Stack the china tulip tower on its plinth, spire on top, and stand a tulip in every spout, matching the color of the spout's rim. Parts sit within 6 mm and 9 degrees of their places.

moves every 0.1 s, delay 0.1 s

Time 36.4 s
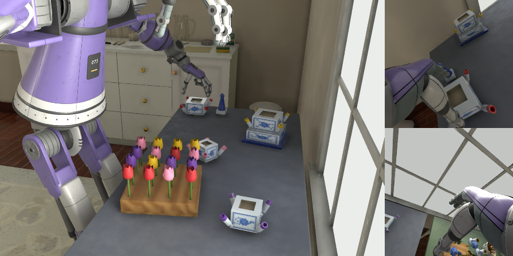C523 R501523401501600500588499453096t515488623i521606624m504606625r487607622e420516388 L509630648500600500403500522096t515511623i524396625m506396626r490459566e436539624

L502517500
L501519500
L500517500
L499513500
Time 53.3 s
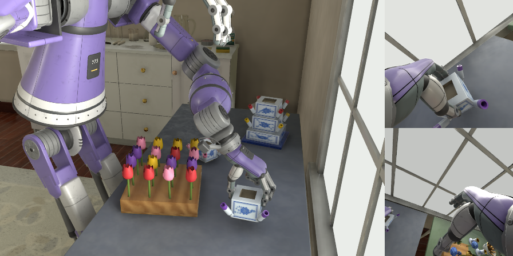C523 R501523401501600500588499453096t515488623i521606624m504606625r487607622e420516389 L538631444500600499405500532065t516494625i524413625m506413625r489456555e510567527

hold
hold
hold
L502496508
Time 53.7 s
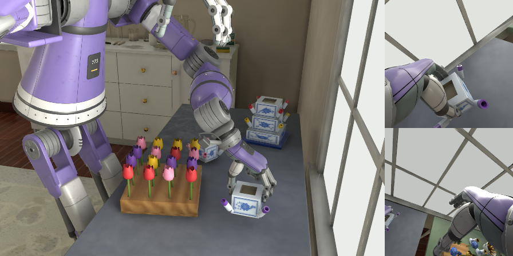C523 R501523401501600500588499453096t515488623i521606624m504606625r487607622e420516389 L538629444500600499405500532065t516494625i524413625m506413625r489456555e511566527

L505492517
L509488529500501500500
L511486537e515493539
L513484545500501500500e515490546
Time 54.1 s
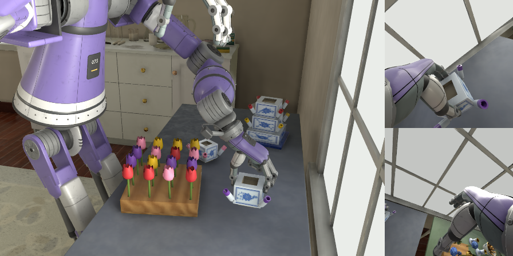C523 R501523401501600500588499453096t515488623i521606624m504606625r487607622e420516389 L541625455500600499405501533065t516494625i524413625m506413625r489456555e515565539

L513481548500501500500e513488549
L514480549501501500500e510486550
L514481548501502500500e507484548
L515481549e503481549
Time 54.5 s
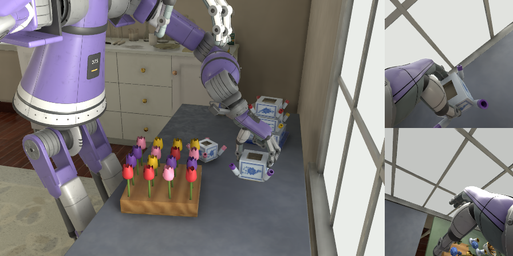C523 R501523401501600500588499453096t515488623i521606624m504606625r487607622e420516389 L547618473501600500406501534065t516494625i524413625m506413625r489456555e519561555

L515481550500501501500e500479549
L514481549500501501500e497478547
L514481549e495477545
L514480549500501500500e492474544
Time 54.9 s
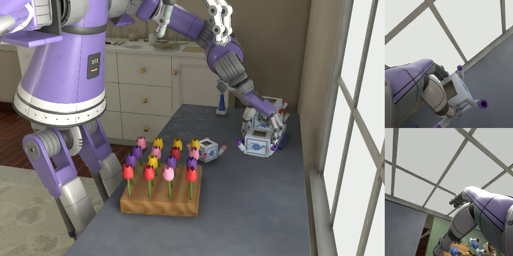C523 R501523401501600500588500453096t515488623i521606624m504606625r487607622e420516389 L553611494500600500407500536065t516494625i524413625m506413625r489456555e519553576

L514480549500502500500
L514480550
L514481550
L515481550500501500500
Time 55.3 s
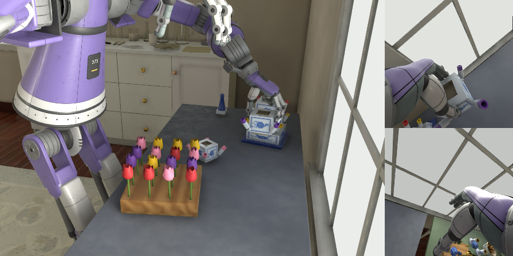C523 R501523401501600500588499453096t515488623i521606624m504606625r487607622e420516389 L559602515500600499407501538065t516494625i524413625m506413625r489456555e515542594

L514482548
L514484549501501500500t500475497
L515486551501501500500
L515489552500501500500
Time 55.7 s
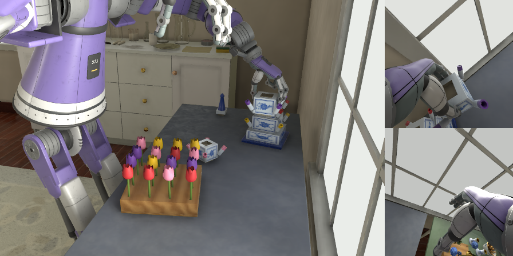C523 R501523401501600500588499453096t515488623i521606624m504606625r487607622e420516389 L565596536500600500408500540065t516494625i524413625m506413625r489456555e506530608

L515491552500501500500
L515494552500501500500
L515495551500501500500
L514497550
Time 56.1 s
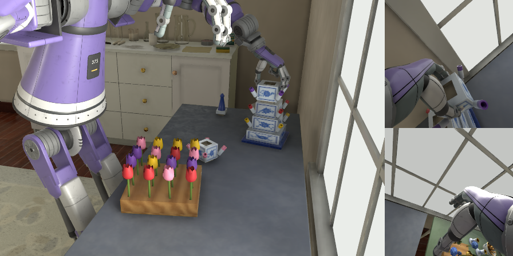C523 R501523401501600500588499453096t515488623i521606624m504606625r487607622e420516389 L572593558500600500409501541065t515494624i524414625m506413625r489456555e498522616

L513498547501501500500
L510503537
L508509528500501500500
L504514515500501500500
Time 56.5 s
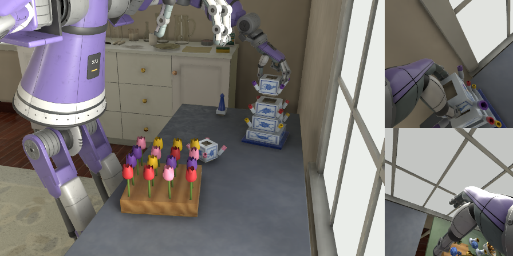C523 R501523401501600500588499453096t515488623i521606624m504606625r487607622e420516389 L577594576500600500409500542065t515494624i524414625m506413625r489456555e494518618

L502514506
L500510501
hold
hold
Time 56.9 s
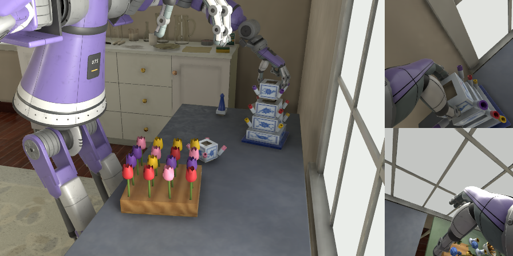C523 R501523401501600500588499453096t515488623i521606624m504606625r487607622e420516388 L578599579500600500410500543065t515494624i524414625m506413625r489456555e495520618

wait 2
Lt502475498i499512500
L499501500
L499503500500499500500
L499505500t502474497i499513499
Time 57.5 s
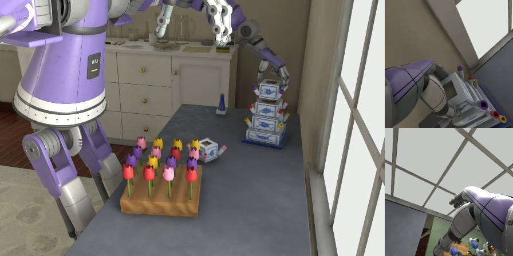C523 R501523401501600500588499453096t515488623i521606624m504606625r487607622e420516389 L578599579500600500410500543065t515494625i524413625m506413625r489456555e495520618

L500505500t502470496i499515499m500515497
L500505500t502468495i499516499m500516497
L500504500
L500504500t502469496
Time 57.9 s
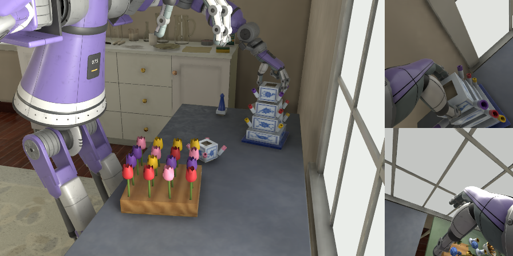C523 R501523401501600500588499453096t515488623i521606624m504606625r487607622e420516389 L578602579500600500409500542065t515494625i524414625m507413625r489456555e496521617

L500504500t502470496i499515499m499515497
Lt502471496
hold
Lt502473497i499514499m500514498
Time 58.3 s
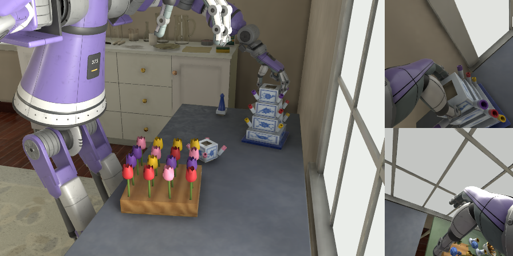C523 R501523401501600500588499453096t515488623i521606624m504606625r487607622e420516389 L578603579500600500409500542065t516494625i524414625m506414625r489456555e496521617

hold
L500501500t501480499i499510500m500510499
Lt500493500i500503500m500503500
Lt500501500i500499500m500499500
Lt500501500i500499500m500499500
Lt500501500i500498500m500498500
Lt500502500i500498500m500498500
Lt500505500i500494500m500495500r500501502
Lt500508500i500491500m500491500r501502505
L500500500i500493500r501503506
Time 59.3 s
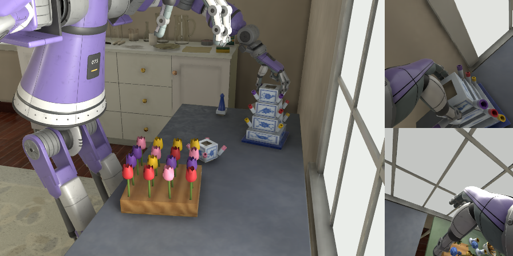C523 R501523401501600500588499453096t515488623i521606624m504606625r487607622e420516388 L578604579500600500409500542077t515500625i524408625m507408625r489457557e496521617

Lr501502507
Lr500501505
Lr500500504
hold
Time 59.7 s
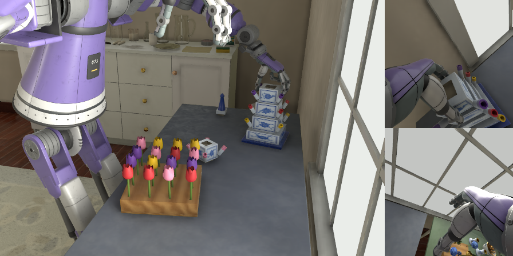C523 R501523401501600500588499453096t515488623i521606624m504606625r487607622e420516388 L578604579500600500409500542087t515505624i524402625m507402625r490460564e496521617

Lt500499500
L500499500
L500493500
L500484500
L500473500
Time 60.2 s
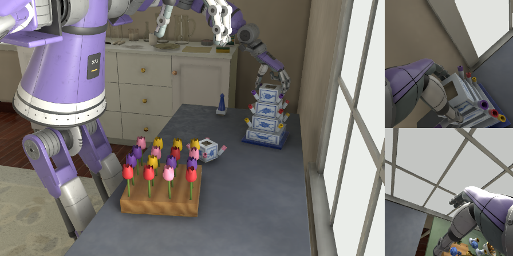C523 R501523401501600500588499453096t515488623i521606624m504606625r487607622e420516388 L578602579500600500409500542086t516504625i524402625m507402625r490459566e496521617

L500465500
L500462500
L500463499
L500472499
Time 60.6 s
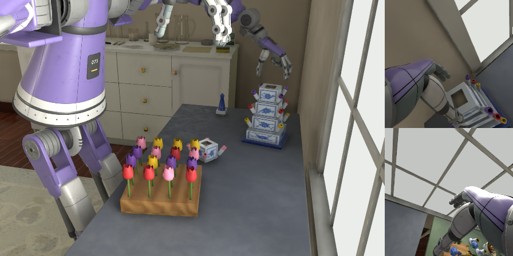C523 R501523401501600500588499453096t515488623i521606624m504606625r487607622e420516389 L578587579500600500409500542087t516504625i524402625m507402625r490459566e493516619

L500480500
L500491500
hold
hold
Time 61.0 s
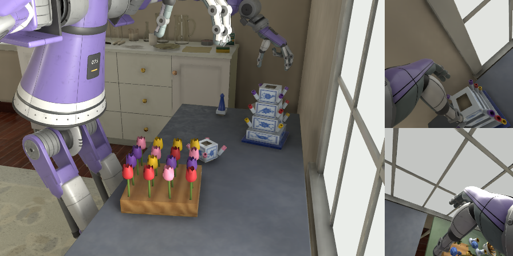C523 R501523401501600500588499453096t515488623i521606624m504606625r487607622e420516389 L578580579500600500409500542087t516504625i524402625m507402625r490459566e491514620

hold
B500501500
B498505500
B496512499
B494518499
L500501503 B492524499
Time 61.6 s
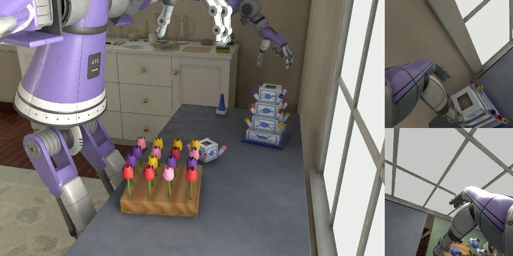C523 R501523402501600500588500453096t515488623i521606624m504606625r487607622e420516391 L579580581500600501409500542087t516504625i524402625m507402625r490459566e491514622

B491528499
B490531498
B489533498
B488535498
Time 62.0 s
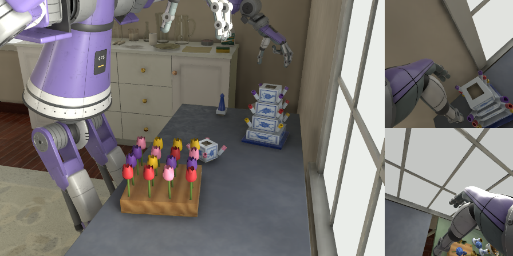C523 R503523415501600500588499453096t515488623i521606624m504606625r487607622e422516403 L581580592500600500409500542087t516504625i524402625m507402625r490459566e494514634

B487537498
B488536498
B489534499
B490530499
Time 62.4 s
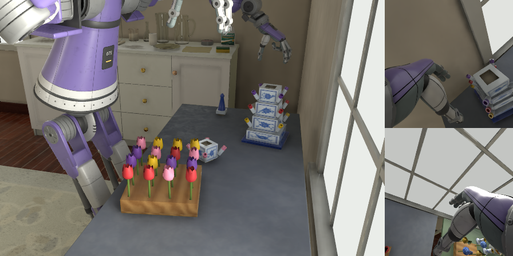C523 R504523430501600500588499452096t515488623i521606624m504606625r487607622e424516419 L584580608500600500410500543087t516504625i524402625m507402625r490459566e497514649

B491526499
B492522498
B494517499
B496511499
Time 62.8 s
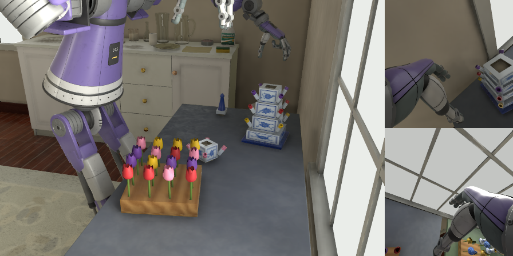C523 R506523442501600500588499452096t515488623i521606624m504606625r487607622e426516431 L586580619500600500410500543087t516504625i524402625m507402625r490459566e500514661

hold
hold
hold
hold
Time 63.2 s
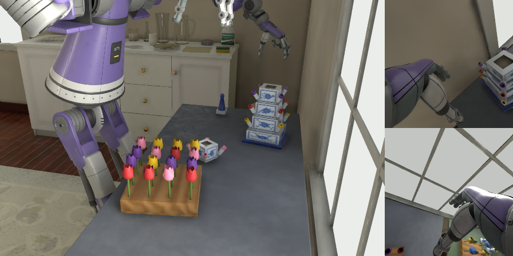C523 R507523445501600500588499452096t515488623i521606624m504606625r487607622e426516434 L587580622500600500410500543087t516504625i524402625m507402625r490459566e500514664

hold
R499500497 L495502494500501500500t499498500i500502500m500502500
R498500492500501500500 L489502486500502500500t499495500i500505500m500505500
R497500489500502500500 L481504476500503500500
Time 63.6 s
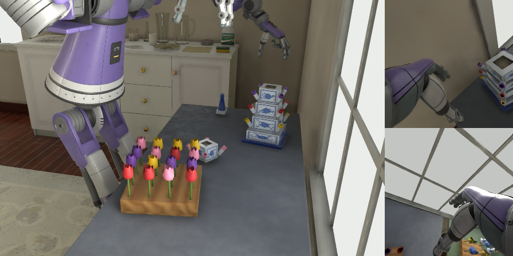C523 R506523444501600500588499452096t515488623i521606624m504606625r487607622e425516434 L586580621500600500410500544086t515503625i524403625m507402625r490459566e500514664

R497500487500502500500 L475506469500504500500t500496500i500504500m500505500
R497500484500503500500 L470507462500505500500t500496500m500502500
R496500481500504500500 L468507460500505500500t501487501i500507501m500507500r500500498
R495500477500504500500 L467507459500506501500t500498500i500501500m500502500r500501500
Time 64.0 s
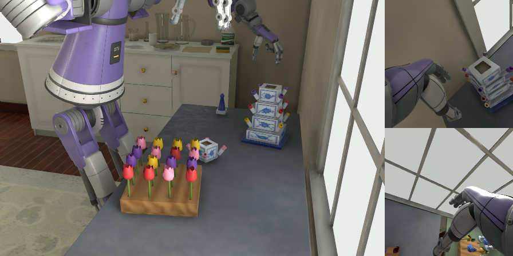C523 R505523439501600500586500449096t515488623i521606624m504606625r487607622e423516433 L576583608501600500413500549074t515498625i524408625m506408625r490459566e499512665

R494500474500504500500 L467508458500506501500t500503500m500499500r500500501
R494500473500504500500 L468507458499506500500m500497500
R495500473499504500500 L467508458499506500500
R494500473499505500500 L467508459500505501500
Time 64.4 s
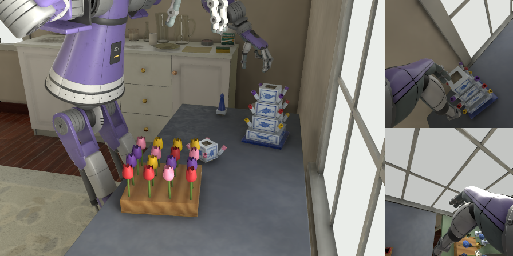C523 R503523428500600501583500444096t515488623i521606624m504606625r487607622e420516433 L562586591501600500417500556072t515496625i524410626m507409625r490460566e501514664

R494500473500505500500 L467508458500505501500
R494500472500505500500 L467510458500506500500
R495500472500504500500 L468514460500506500500
R495500473500504500500 L469519461500506500500
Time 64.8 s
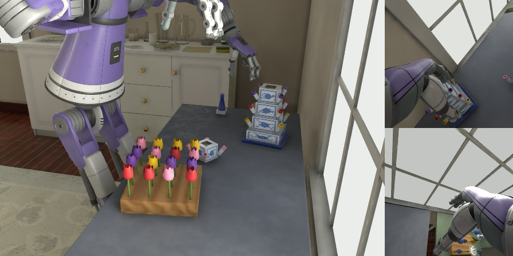C523 R500523417500600500579500438096t515488623i521606624m504606625r487607622e418516433 L548589574500600500422500562073t515497625i524409625m507409625r490459566e507523659

R495500475499504500500 L471523463500506500500e520532477
R495500477499504500500 L472528465500506500500
R495500480500504500500 L474531467500506500500
R496500484500503500500 L474534468500505501500
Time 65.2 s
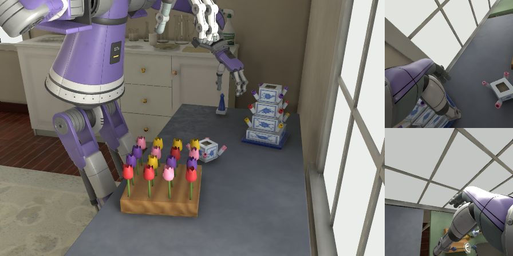C523 R498523406500600500575500434096t515488623i521606624m504606625r487607622e418515433 L535599558501600500428500569073t515497625i524409625m506409625r490459566e516537649

R497500488 L474534468499505501500
R498500490499502500500 L474535468500506500500
R498500492 L476534470500506499500
L478535473500505500500
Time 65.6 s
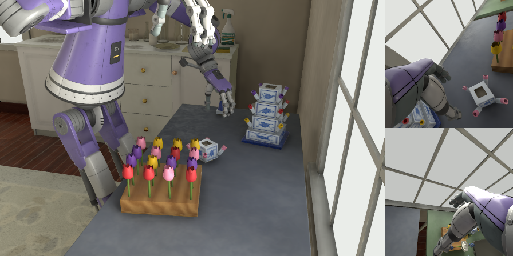C523 R496523400500600500573500431096t515488623i521606624m504606625r487607622e418515433 L524613544500600500433500574073t515497625i524409625m506409625r490459566e518554637

R500500498 L482534479500504500500e496525478
L490528487e496516486
L496520494e496509493
L499510499
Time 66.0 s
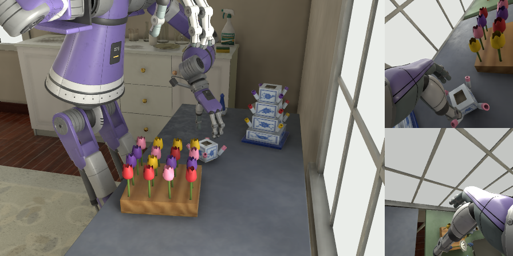C523 R496523399500600500572500431096t515488623i521606624m504606625r487607622e418515433 L516627535500600501438500578073t515497625i524409625m506409625r490459566e516565627

hold
hold
hold
L500506500
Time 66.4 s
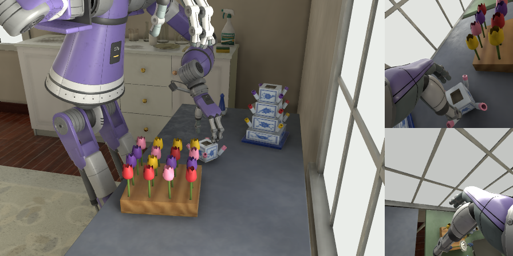C523 R496523399500600499572500431096t515488623i521606624m504606625r487607622e418515433 L516630535500600500438500578073t515497625i524409625m506409625r490459566e515566627

L500513500
L500519500
L500520499499501500500
L499518500
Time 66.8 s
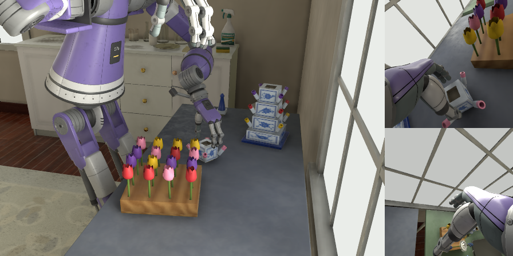C523 R496523399500600499572500431096t515488623i521606624m504606625r487607622e418515433 L516636535500600500438500578073t515497625i524409625m506409625r490459566e514567626

L499514500
L500508500
hold
hold
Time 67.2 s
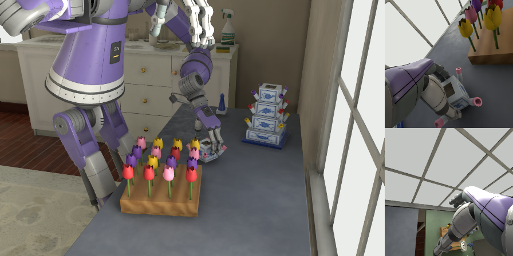C523 R496523399500600499572500431096t515488623i521606624m504606625r487607622e418515433 L516640534500600499438501579073t515497625i524409625m506409625r490459566e512570626

Li500502500m500503500
Lt500494500i500508500m500508500
Lt500490500i500512500m500512500
Li500511500m500511500
Lt500491500i500505500m500505500
Lt500497500r500500499
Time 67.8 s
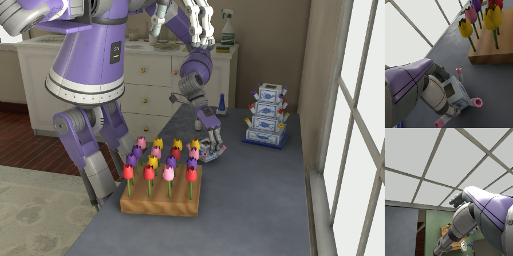C523 R496523399500600499572500431096t515488623i521606624m504606625r487607622e418515433 L516640534500600499438501579055t515490625i524420626m506420625r490459566e512570626

Lt501481498i499509499m500509498r500500497
Lt503466493i498517497m499516495
Lt503462490i498519496m499518494r500500497
Lt503461489i498522495m499521494r500500497
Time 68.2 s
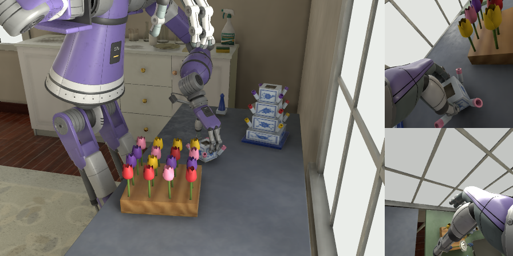C523 R496523399500600500572500431096t515488623i521606624m504606625r487607622e418515433 L516640535500600500438500579051t515487625i523421625m506421625r490459564e512570626

Lt503464491i499521496m500520495r500500497
Lt502468493i499519497m500518496r500500497
Lt501473495i499515498m500515497r500500497
Lt501479496i499512498m499511497
